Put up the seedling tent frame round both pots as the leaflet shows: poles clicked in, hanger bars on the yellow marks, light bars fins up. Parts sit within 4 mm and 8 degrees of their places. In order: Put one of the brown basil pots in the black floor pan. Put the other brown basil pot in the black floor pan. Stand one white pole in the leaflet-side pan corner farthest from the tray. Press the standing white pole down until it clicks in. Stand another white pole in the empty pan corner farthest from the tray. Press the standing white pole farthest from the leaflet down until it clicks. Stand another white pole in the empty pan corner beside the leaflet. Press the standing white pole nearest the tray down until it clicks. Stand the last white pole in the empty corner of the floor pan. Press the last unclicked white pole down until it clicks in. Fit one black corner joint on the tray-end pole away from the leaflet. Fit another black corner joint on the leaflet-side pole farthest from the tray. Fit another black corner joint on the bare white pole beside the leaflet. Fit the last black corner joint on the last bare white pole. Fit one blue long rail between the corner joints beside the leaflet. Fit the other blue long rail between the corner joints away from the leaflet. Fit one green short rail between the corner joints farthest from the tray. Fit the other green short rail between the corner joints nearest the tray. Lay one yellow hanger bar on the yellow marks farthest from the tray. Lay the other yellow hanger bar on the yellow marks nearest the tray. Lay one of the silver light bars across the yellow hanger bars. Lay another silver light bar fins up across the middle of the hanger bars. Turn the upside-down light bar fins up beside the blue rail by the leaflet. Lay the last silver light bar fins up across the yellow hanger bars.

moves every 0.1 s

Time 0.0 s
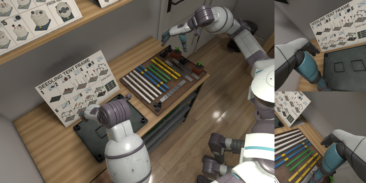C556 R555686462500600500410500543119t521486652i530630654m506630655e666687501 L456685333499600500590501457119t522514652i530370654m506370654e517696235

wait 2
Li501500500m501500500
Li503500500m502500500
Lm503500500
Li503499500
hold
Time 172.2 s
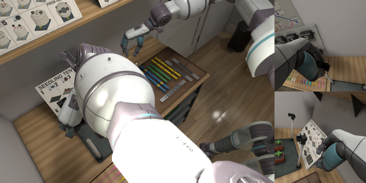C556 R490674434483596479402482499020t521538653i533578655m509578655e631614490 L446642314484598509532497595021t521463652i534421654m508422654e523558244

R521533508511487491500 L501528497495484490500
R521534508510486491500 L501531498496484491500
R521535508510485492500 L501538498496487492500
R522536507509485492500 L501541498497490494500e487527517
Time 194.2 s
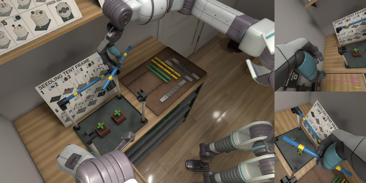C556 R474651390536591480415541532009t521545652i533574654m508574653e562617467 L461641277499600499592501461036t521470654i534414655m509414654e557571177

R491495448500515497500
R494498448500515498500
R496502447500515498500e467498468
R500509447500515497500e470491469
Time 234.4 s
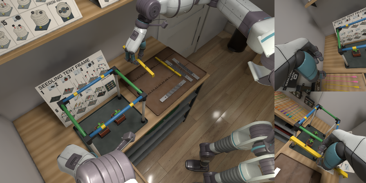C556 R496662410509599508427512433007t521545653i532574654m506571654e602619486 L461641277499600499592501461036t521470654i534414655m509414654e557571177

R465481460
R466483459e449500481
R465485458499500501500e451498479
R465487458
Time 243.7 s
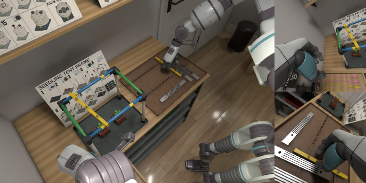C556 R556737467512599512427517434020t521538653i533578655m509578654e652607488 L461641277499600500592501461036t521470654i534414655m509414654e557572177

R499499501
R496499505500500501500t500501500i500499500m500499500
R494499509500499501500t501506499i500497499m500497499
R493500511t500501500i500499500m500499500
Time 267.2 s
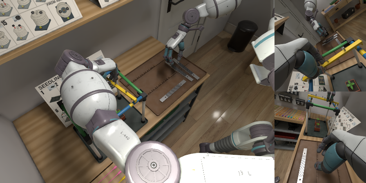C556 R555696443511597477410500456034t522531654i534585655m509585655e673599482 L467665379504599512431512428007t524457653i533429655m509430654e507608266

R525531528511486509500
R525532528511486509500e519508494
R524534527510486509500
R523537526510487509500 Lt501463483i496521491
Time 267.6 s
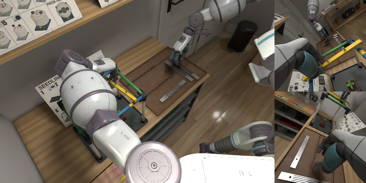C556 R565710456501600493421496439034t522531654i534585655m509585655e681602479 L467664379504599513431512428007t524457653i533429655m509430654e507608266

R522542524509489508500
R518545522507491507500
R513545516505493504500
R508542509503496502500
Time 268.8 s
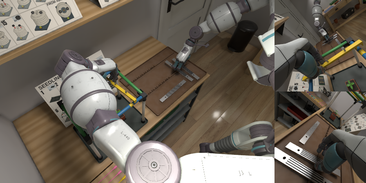C556 R572737465492600503429496429034t522531654i534585655m509585655e679612481 L467665379504599512430512429007t523457653i533429655m509430654e507608266

R500500500 L500503499501510502500
L501504500501508501500
L501505500t501464484
L500505500
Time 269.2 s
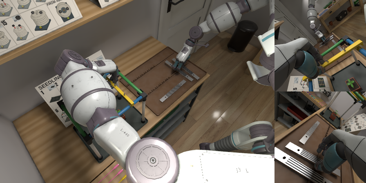C556 R572737465492600503429496429034t522531654i534585655m509585655e679612481 L467666379504599513424512436007t523457653i533429655m509430654e507610269

L500505500
L500505500
L500506500
L500506500
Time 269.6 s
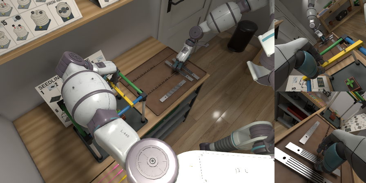C556 R572737465492600503429496429034t522531654i534585655m509585655e679612481 L467668379504599513424512436007t522457653i533429655m509429654e507611269

L500505500
hold
L500501500
hold
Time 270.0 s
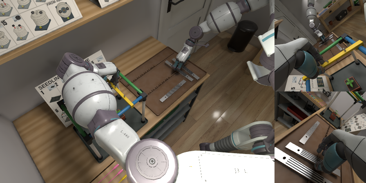C556 R572737465492600503429496429034t522531654i534585655m509585655e679612481 L467670379504599513424511436007t522457653i533429655m509429654e507612269

hold
hold
L499500499500499500500
Lt500464484
L500501499500498500500
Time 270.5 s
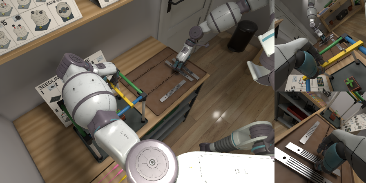C556 R572737465492600503429496429034t522531654i534585655m509585655e679612481 L466670378504599513425511435007t522457653i533429655m509429654e507612269

hold
L500500500
hold
hold
hold
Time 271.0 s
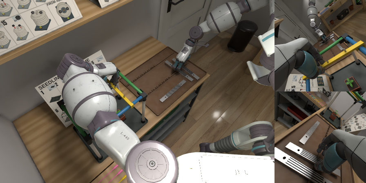C556 R572737465492600503429496429034t522531654i534585655m509585655e679612481 L466670378503599513426511434007t521457653i532429655m509429654e507612268

L500500500500499500500
L501500501500498500500
Le500495499
hold
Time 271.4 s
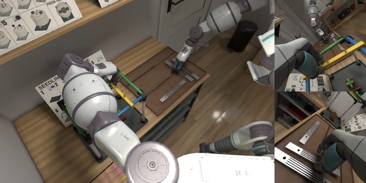C556 R572737465492600503429496429034t522531654i534585655m509585655e679612481 L467670379503599513427511433007t521457653i532430655m509429654e507612267

hold
L500501500
hold
Li498520492m498516492
L500499500499499500500
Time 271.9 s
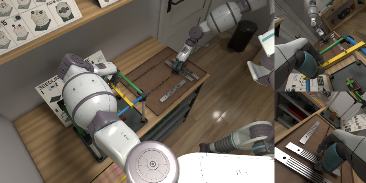C556 R572737465492600503429496429034t522531654i534585655m509585655e679612481 L467670379503599513427511433007t521457653i534430655m509429654e507611267

L500498500499498500500
L500498500500497500500i495517493
L499499499500497500500
L499499499
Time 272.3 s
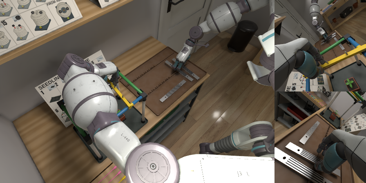C556 R572737465492600503429496429034t522531654i534585655m509585655e679612481 L467669378503599513430511430007t519456653i534431655m509427654e507610266

Lt504465485m499518491
hold
hold
L500500500502497499500t505465484i496518492
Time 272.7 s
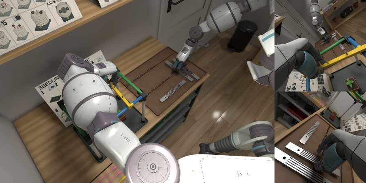C556 R572737465492600503429496429034t522531654i534585655m509585655e679612481 L467669378503599513430511430007t519456653i534430655m510428654e507610266

L501500499505492498500
L501501498505492498500
L500502498503495499500
L500501500500500500500t507468486m498518491
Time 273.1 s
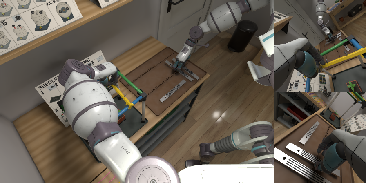C556 R572736465492600503429496429034t522531654i534585655m509585655e679612481 L467668378503598518437516424000t517447649i534434653m510427656e507612260

Lt508477491m497522487
hold
Lt509479491m495523486
hold
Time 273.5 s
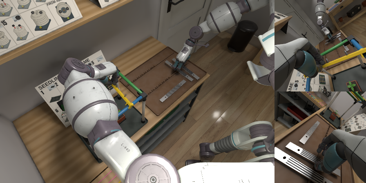C556 R573737465492600503429496429034t522531654i534585655m509585655e679612481 L467668378504598518436516425000t518446649i534434653m514428656e507612260

Lm493524485
hold
L499503501500500500500
Lt508484493i497511495m494519489
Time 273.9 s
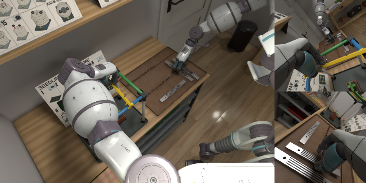C556 R573737465492600503429496429034t522531654i534585655m509585655e679612481 L467668378504598518436516425000t518446649i534434653m513428656e507612260

L499502500501499501500t503495498i499504499m498507497
L499500500t500501500i500499500m501500500
L498499499m502500500
Lt500501500i500499500m501498500
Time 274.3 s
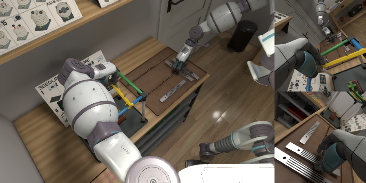C556 R572737465492600503429496429034t522531654i534585655m509585655e679612481 L467668378503598519437516424000t518447649i534432654m513427656e507612259

Lt500501500i500499500m501497500
Lt500503500i500497499m501496499
Lt501510502i500491500m499493499
Lt503519503i500486500m498492499
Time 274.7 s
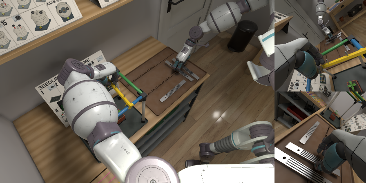C556 R572737465492600503429496429034t522531654i534585655m509585655e679612481 L466668378503598519437516424008t518453650i534427653m513422655e507612259

Lt503516503i500489501m497495499
Lt502510502m497498500
Lt501502501i499499501
L499500502t501502501i499498501m498498500
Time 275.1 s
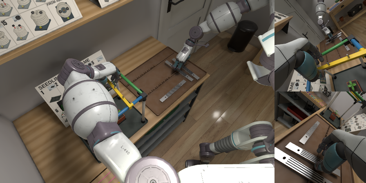C556 R572737465492600503429496429034t522531654i534585655m509585655e679612481 L466668378503598519437516424027t521466653i534418654m510418655e507612259

L496499505499502500500
L493499510498504501500
L490498516497507502500
L488501519496508503500
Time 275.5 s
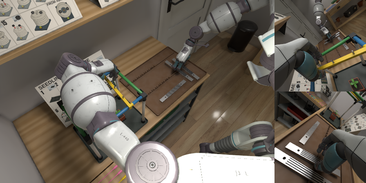C556 R572736465492600503429497429034t522531654i534585655m509585655e679612481 L463667382502599516431513429030t521467653i533417655m509416654e507612268

L487504520495508503500
L490508515496506503500
L495509507e502509519
L498508500499501501500e501510505
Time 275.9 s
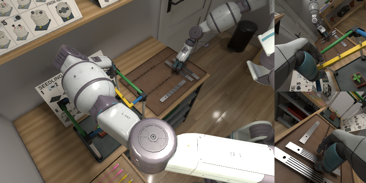C556 R572737465492600503429496429034t522531654i534585655m509585655e679612481 L459670387501599511426508433030t521467653i533417655m509416654e508614283

hold
hold
L501500501
hold
